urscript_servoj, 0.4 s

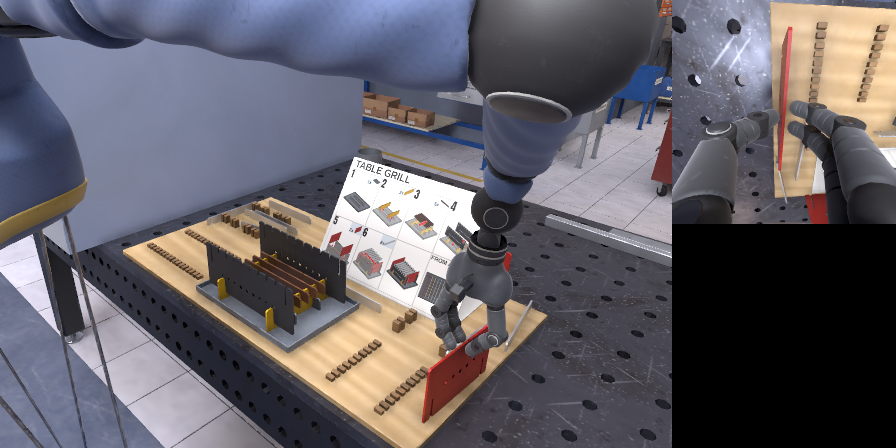R joints 92 100 -121 107 -61 -5 28, 389 -745 141, 3 7 -100, 39 92 7, 11, tips 0 -18 176, 15 16 178, -15 16 178. Torso joints 891. Base. Camera -388 -810 725, 83 34 -44, 38 -92 2
servoj([1.6102, 1.7517, -2.1041, 1.8702, -1.0651, -0.0904, 0.4832])
rq_move(236)
set_thumb([0.000, -0.018, 0.176])
set_index([0.015, 0.016, 0.178])
set_middle([-0.015, 0.016, 0.178])
set_torso([0.891])
set_base([0.000, 0.000, 0.0000])

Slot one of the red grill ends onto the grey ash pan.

servoj([1.5985, 1.7441, -2.1177, 1.8642, -1.0359, -0.0932, 0.4811])
set_thumb([0.000, -0.017, 0.176])
set_base([0.000, 0.000, -0.0002])
